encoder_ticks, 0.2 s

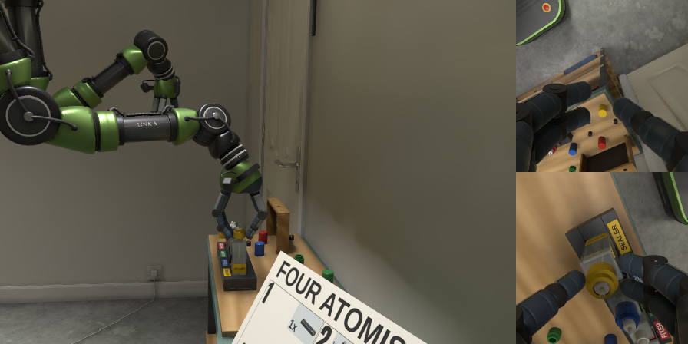R joints -18 13 80 -28 -63 -134, 588 -100 956, -1 0 -100, -93 37 1, 27, tips 0 -22 145, 12 21 147, -12 22 147. L joints 11 -3 132 -26 -96 -147, 424 341 1141, 0 0 -100, 58 82 0, 17, tips 0 18 145, 12 -17 147, -12 -16 146. Torso joints 815. Base. Camera 466 -1089 1251, 16 97 -16, 99 -15 3
1838,2196,2957,1735,1327,521,27,0,-22,145,12,21,147,-12,22,147,2178,2009,3551,1747,953,372,17,0,18,145,12,-17,147,-12,-16,146,815,0,0,2048

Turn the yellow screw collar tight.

1876,2170,2992,1936,1430,173,27,0,-22,145,12,21,147,-12,21,147,2178,2009,3550,1746,953,372,17,0,17,145,12,-17,147,-12,-16,146,815,0,0,2048
